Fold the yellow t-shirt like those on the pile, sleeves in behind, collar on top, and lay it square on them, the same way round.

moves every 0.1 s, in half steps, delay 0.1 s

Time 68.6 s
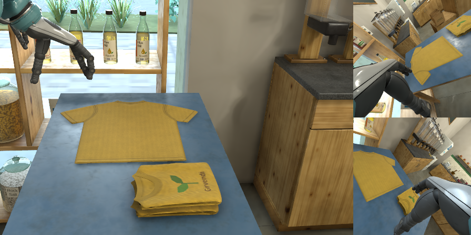C527 R437578447500600500589500546096t515488623i521606624m504606625e393566376 L372586524500600500411500454096t515512623i521394624m504394625e299558562

hold
B503500495
B512501482
B523501465
B533501450
B540501440
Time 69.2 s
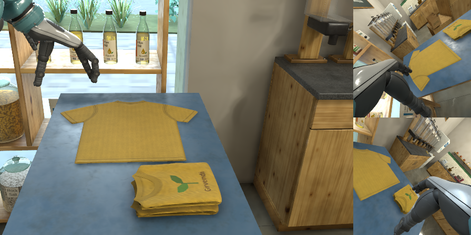C527 R443578439500600500592500539096t515488623i521606624m504606625e393566374 L383586521500600500408500461096t515512623i521394624m504394625e310558564

B543501435
B543501435
B539501441
B532501451
B523501465
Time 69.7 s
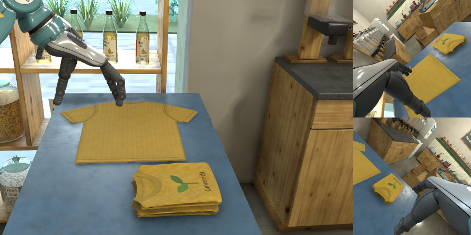C527 R460578414500600500599500516096t515488623i521606624m504606625e396566362 L421586508500600500401500484096t515512623i521394624m504394625e359558567

B511500482
hold
hold
hold
hold
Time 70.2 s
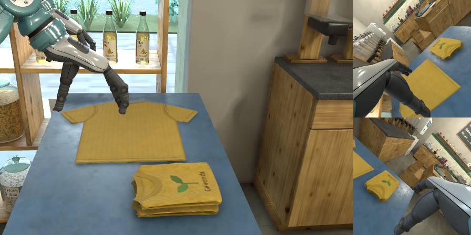C527 R461578408500600500599500512096t515488623i521606624m504606625e395566358 L427586504500600500401500488096t515512623i521394624m504394625e373558565

hold
hold
hold
hold
hold
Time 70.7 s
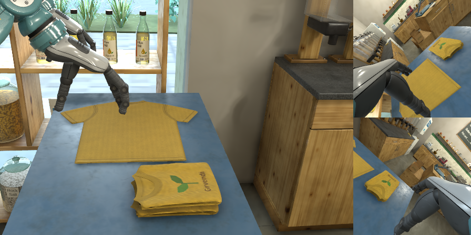C527 R462578408500600500599500512096t515488623i521606624m504606625e395566358 L427586504500600500401500488096t515512623i521394624m504394625e372558565

R500504500 L500504500e499510497
R500516500e501520504 L500516500e498532493
R500532500e502538507 L500530500e498556489
R502544501e502550507 L502544501e498568489
R502554501e501556504 L503552499e496574488
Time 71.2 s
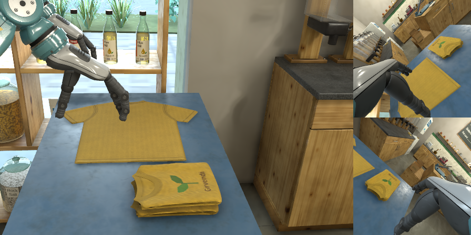C527 R462583409500600500599500512096t515488623i521606624m504606625e395571359 L427591504500600500401500488096t515512623i521394624m504394625e372564564

R500552500e501554503 L500552500e498570489
R500548500500500500500e503552503 L500548500e499564491
R500544500e505548504 L500544500e503560492
R500542500e506548502 L500542500e505558493
R500542500e506550502 L500544500e505560493
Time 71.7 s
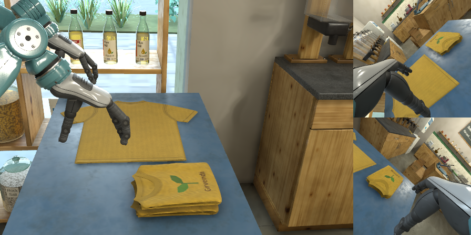C527 R462596409500600500599500512096t515488623i521606624m504606625e396585360 L427604504500600500401500488096t515512623i521394624m504394625e371582561

R500544500e506550502 L500544500e503562491
R500542500e506550502 L500542500e505560491
R500542500e508550503 L500540500e506560489
R500538500e509550505 L500540500e505564487
R500530500e511546504 L498532499e510562484
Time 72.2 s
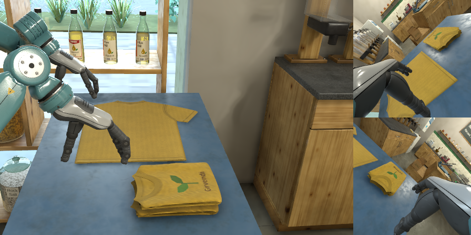C527 R462608409500600500599500512096t515488623i521606624m504606625e397598360 L427616504500600500401500488096t515512623i521394624m504394625e372599559

R500516500e511532504 L498518499e508546484
R498504499e505514504 L500504500e502524488
hold
hold
L500504500
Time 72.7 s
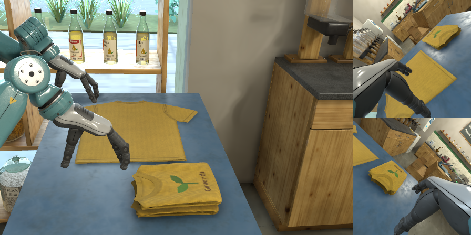C527 R461610408500600500599500512096t515488623i521606624m504606625e399605361 L427618504500600500401500488096t515512623i521394624m504394625e374608556

hold
R498504506t500502500i500499500m500499500 L497502508t500498500i500501500m500501500
R493510519t500511503i500493502m500496501 L493504521t500489503i500507502m500504501
R487516536t500503501i500497501m500496500 L487506536t500497501i500503501m500504500
R484520547t500507502i500495502m500499500 L484508545t500493501i500505501m500501500
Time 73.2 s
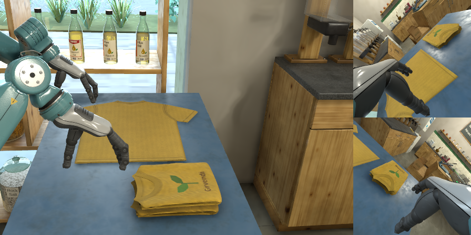C527 R461612411500600500599500512094t515494625i521602625m504604626e399606362 L426619506500600500401500488094t515506625i521398625m504396626e372608558

R482522553t500514502i500491502m500497500 L482510553t500486502i500509502m500503500
R480526559t500501500i500497500m500497500 L480514557t500499500i500502500m500503500
R477528566t500498499i500502499m500496500 L479514560t500501499i500502499m500504500
R475530572t500496498i500507498m500496500 L478516564m500504500
R473530577i500501498m500496500 L477518566t500500499i500502499m500504500
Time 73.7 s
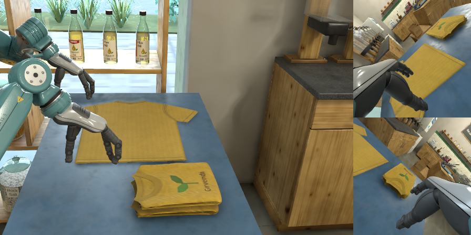C527 R455618427500600500599500512084t515498625i521594628m504599626e399610371 L421622521500600500401500488084t515501625i521404626m504401626e357604570

R472532581t500502499i500499498m500496500 L475520565t500498500i500503500m500504500
R473534584t500503500i500496498m500496500 L476522564t500497500i500505500m500504500
R473534584t500504500i500500499m500496500 L476524562t500497500m500504500
R473532584t500505500i500497500m500495500e506504551 L478524558t500497500i500505500m500505500
R475532584i500496500m500495500e518488538 L479526554t500497500m500505500
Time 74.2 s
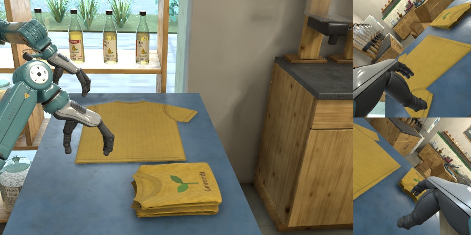C527 R448627448500600500599500512076t515502625i521592626m504593626e399615386 L415628538500600500401500488075t516498625i521410625m504407626e337589583

R476532581t500504500m500495500e522482535 L481528548t500497500i500505500m500505500
R477532577t500504500i500496500m500495500e508492543 L484528541m500505500e469452510
R478532569t500504500i500496500m500495500e496504549 L484530535t500497500i500505500m500505500e463498496
R480532563t500504500i500496500m500495500e490508547 L484532533t500497500m500505500
R482532557t500504500i500496500m500495500 L486532529t500493500i500505500m500505500
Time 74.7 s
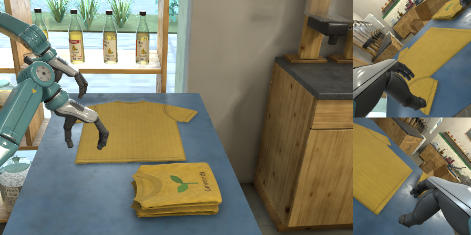C527 R442636468500600500599500512062t515508624i521585626m504585626e402613398 L410635550500600500401500488063t516494625i521417625m504415626e326575587

R487530549t500504500i500496500m500495500 L488532521t500498500i500502500m500501500
R490528541t500504500i500495500m500495500 L490530518t500489499i500508499m500504499
R491528533t500504500i500495500m500495500 L493530513t500500499i500502500m500502500
R491528526t500504500i500495500m500495500 L494528511t500496500i500505500m500505500
R493526519t500504500i500495500e499498510 L495526507t500496500m500505500
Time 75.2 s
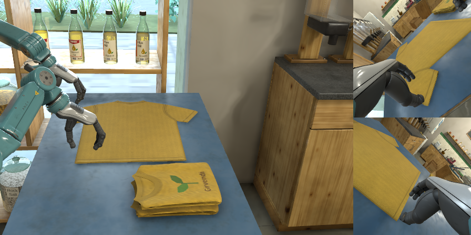C527 R439643480500600500599500512049t515514624i521578626m504577626e399615407 L408643555500600500401500488050t515487624i521423625m504420625e320580585

R497524514t500504500e506494502 L496524505m500505500
R499522508t500501500e506494500 L499522502t500496500
R498520506t500509499i500494499m500496499e504498499 L499520502t500494499i500505499m500502499
R499514504t500501500i501500500m500499500e501500498 L500516500t500486498i500509499m500505499
R499510502t500501500i500501500 L500512500t499500500i500499500m500501500
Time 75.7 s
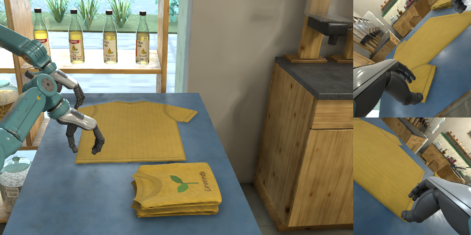C527 R438649483500600500599500512037t515521624i521572625m504573625e399614409 L407649556500600500401500488037t516479624i521429625m504426625e319582584

R500506500 Lm500499501
Ri500501500 Lt500506501
hold
hold
Le497508497
Le483536481
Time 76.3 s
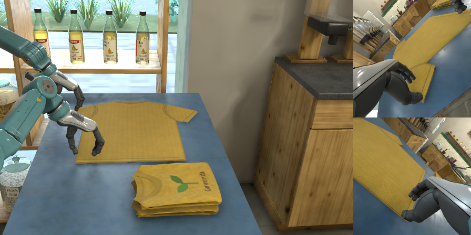C527 R438650483500600500599500512039t515520624i521574625m504574626e399614409 L407650556500600500401500488039t515480624i521426625m504426625e319583583

Le473560467
Le475568457
Le479570452
Le482570447
Le488570443
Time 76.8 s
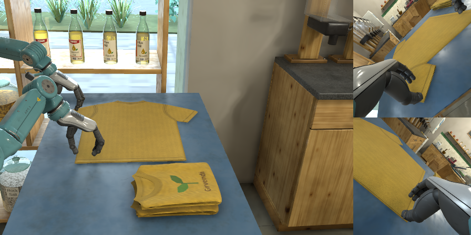C527 R438650483500600500599500512039t515520624i521574625m504574626e399614409 L407650556500600500401500488039t515480624i521426625m504426626e313597575

L500500500e493568440
Le499564436
Le504556440
hold
hold
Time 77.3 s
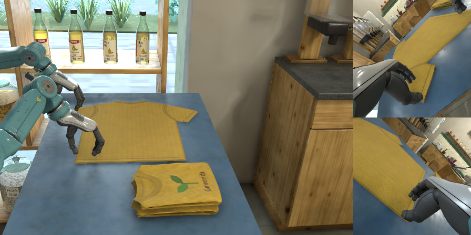C527 R438650483500600500599500512039t515520624i521574625m504574626e399614409 L407650556500600500401500488039t515480624i521426625m504426626e312614559

hold
hold
hold
R500502500501500498500 L500502500501500498500
R500504500499500496500 L500506500501500496500
R500506500499500496500 L498508499
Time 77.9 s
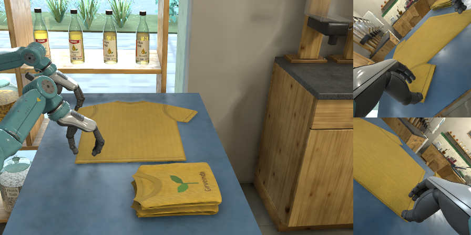C527 R438650483500600500599500512039t515520624i521574625m504574626e399614409 L407650556500600500401500488039t515480624i521426625m504426626e312615558

R500508500501500498500 L500508500501500498500
R500508500 L500506500
R500508500 L500506500
R500508500 L500506500
R500506500 L500506500
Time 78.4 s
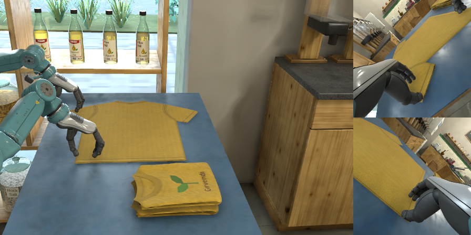C527 R438652483502600500599498512039t515520624i521574625m504574626e398615408 L407652556502600501401502488039t515480624i521426625m504426626e311616557

R500506500 L500506500
R500506500 L500506500
R498508499 L500506500
R500506500 L500506500
R501506498 L500506500
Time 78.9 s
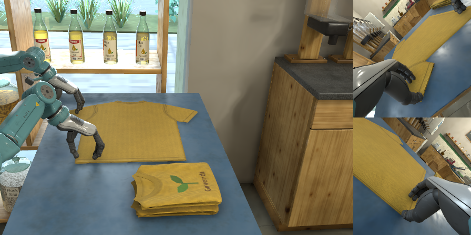C527 R438654483502600500599498512039t515520624i521574625m504574626e398615408 L407654556502600501401502488039t515480624i521426625m504426626e310616556

R501508498 L500508500
hold
Rt500501500i500498500m500498500 Lt500498500i500501500m500502500
R502506501t500506499i500496499m500497499 L502506501t500497500
R504506499t501517497i500489498m500494498 L504506501t501486498i500508499m500505499
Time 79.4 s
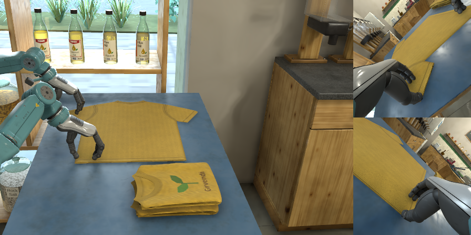C527 R438654483502600501599498512038t515520624i521573625m504573625e397615408 L407654556502600501401502488038t515480624i521427625m504427626e311616556

R504506499t502528492i499483496m500491497 L506506502t503474493i500516496m500509497
R504506499t503532488i499479494m500489497 Lt504465488i499522494m500512496
R504504501t502522491i499484495m500490498 L504502501t503474489i499517494m500511496
R504502501t501512496m500493499 L504502501t501486495i500511497m500508499
R504504499t501510497i500490497m500496500 L506504500t501489496i500511497
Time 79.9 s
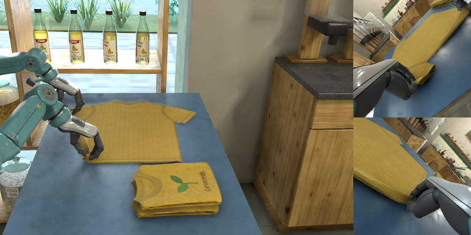C527 R439655483502600500599498512000t517545619i520559622m504559622e398615408 L408655556502600501401502488000t517455618i520441622m504440621e311616556

R506504500t501508497i500490497 L506504500m500504500
R506506500t500506498i500491498m500497500 L504506499t500490497
R506506500 L504508501t500492497i500510497
Rt501509497i500489497m500496500 L504506501t500492498m500503500
R506508500t501511496i500489496m500496499 L506506502t500491497i499511497m500504500
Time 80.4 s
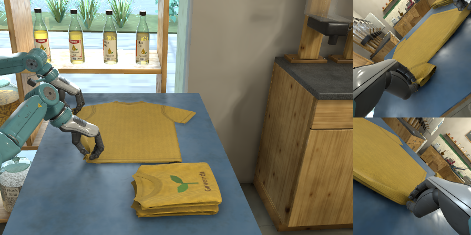C527 R440655483503600501599497512000t517544620i520558624m504557623e398615409 L409655556503600501401503488000t517456620i521441623m504443623e312617556

R506508500t502519491i499484493m500493497 L506508500t502480490i499518493m500507497
R506506500t502521490i499483493m500493497 L504508501t502478489i499519492m500508497
Rt502522489i499481492m500493497 L504508501t502477488i498519492
R507506498t503522489m501493497 L504508499t501477488i497520492
Rt503523488i501480491m501492497 L504506501t502476487i498521491m501505498
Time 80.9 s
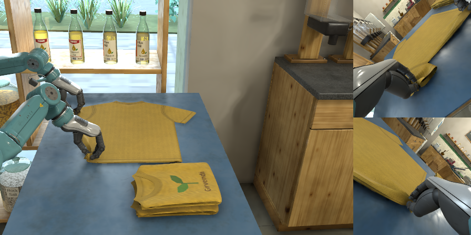C527 R441654484503600501599497512000t515544620i517558624m504555623e398615409 L410654556503600500401503488000t517456621i520442624m504448622e313617557

hold
Rt505524488i503479491 Lt502475487m501506498
Lt502475487
Li496521491
Rt502525487m500492496 Lt502475487i496522490m500507497
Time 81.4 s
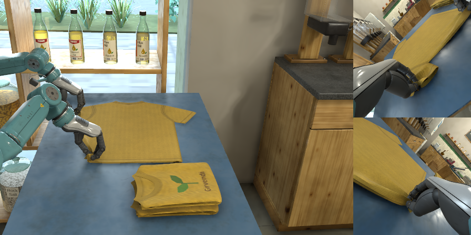C527 R442654483503600500599497512000t518544621i523557624m504554623e398614409 L411654556503600500401503488000t517455621i524443625m505448623e314617557

hold
Lt503474486m500507497
Ri496479490m501492496 Li499523489
hold
hold
hold
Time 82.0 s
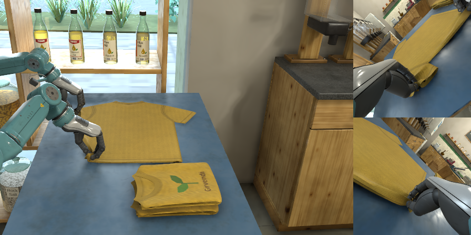C527 R441654483503600501599497512000t517545621i522557625m504553623e398614409 L411654556503600500401503488000t517455621i521442625m504449623e314617557

Ri498478490
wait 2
R500504500t503525487 L501498503
R502502501m500492496e511490500 L506490502499500504500
R504498501499500504500e515484499 L509482503
R504496499t503526486m501491496e515484499 L512478502501500503500
R504492499501500504500i498477489 L513476500501500504500
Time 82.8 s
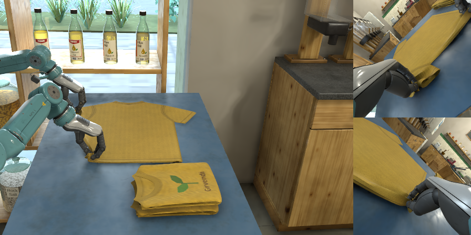C527 R442654484501600500599499512000t516545621i522557625m503553623e400613409 L412652556501600500401501488000t517455621i521442625m504449623e316616558

R504490499 L515474501
R504490501499500504500 L518474502499500504500
R506490502499500504500 L518474502499500504500
R508490501499500504500 L520474503501500504500
R506490500500500506500e516484501 L525472502501500504500
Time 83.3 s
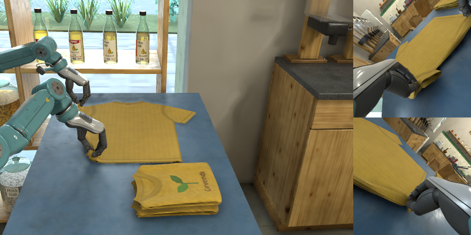C527 R443652484498600500599502512000t516545621i520557625m504553624e402611409 L416645557497600500401497489000t517455622i521442625m504449623e323615562

R506490502500500506500e521480501 L528472504498500506500
R508490501500500506500e518480502 L528474504498500506500
R510490501e516480503 L530474504501500504500
R510488501501500504500e516480503 L535474504501500504500
R510492501500500506500e516480503 L539478505498500506500
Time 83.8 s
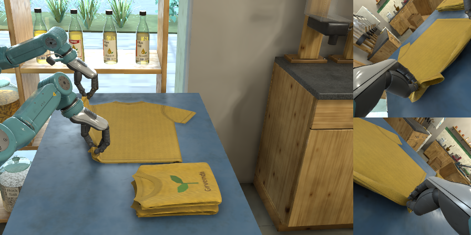C527 R445649484493600499599507512000t516545621i520557625m504553624e406606410 L424637558493600500401493489000t517455622i521442625m504449623e335613566

R512492502500500506500e515480505 L539480503498500506500
R513492500498500506500e513480505 L541482504500500506500
R511492500498500506500e513480505 L543486504500500506500
R512494502500500506500e513480505 L545490505500500506500
R512496502500500506500e513480505 L543492504
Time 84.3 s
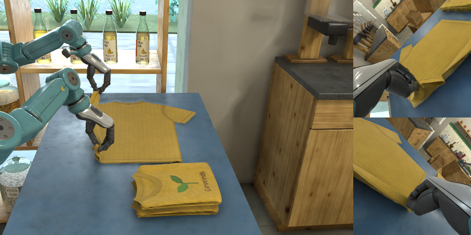C527 R448647484488599498599512511000t516545621i520557625m504553624e410601411 L434633559487599499402487489000t517455622i521442625m504449623e350610567

R512496502500500506500e511480506 L545496505501500504500
R512498502500500506500e511482506 L545500505498498506500
R513500500500500506500e511482506 L543504504498500506500
R513502500500500506500e508484507 L543508504500500506500
R513500500500500506500e509482510 L541512504501500504500
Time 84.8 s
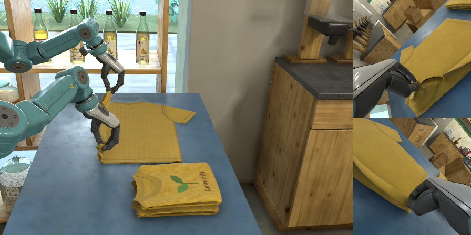C527 R451646485482598498598518511000t516545621i520557625m504553624e413596412 L446633560481598498402481489000t517455622i520442625m504449623e363607565

R511502500498500506500e507484509 L539514503501500504500
R510504501498500506500e506484508 L537518502500500506500
R510504501500500506500e506486508 L537520504
R510506501500500506500e506486508 L532522505499500504500
R508506501501500504500e504488508 L530522504501500504500t503473486
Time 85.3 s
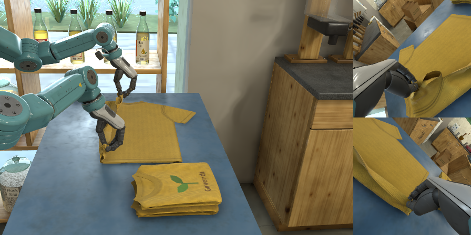C527 R454647485476597497597524511000t516545621i520557625m504553624e415591414 L456637561476597497403476489000t517456622i520442625m504449623e374604560

R508506501501500504500e504488508 L528524504501500504500
R508506501501500504500e504488508 L525526502501500504500i499524489
R506508500499500504500e503490510 L523526502499500504500t503473485m501508496
R506508502499500504500e501490509 L520524503499500504500
R504506501499500504500e501490509 L516524501
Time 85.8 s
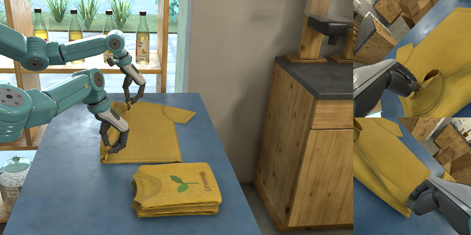C527 R455649485472596497595528511000t516545621i520557625m504553624e416588416 L462644562472596497405472489000t517455622i521442626m504448623e382601556

R504506499499500504500e502490507 L514522503501500503500
R504508499 L512522502
R504508501501500503500 L511520500499500502500
R502506501501500503500 L508522501499500502500
R502506501499500502500 L508518501501500503500
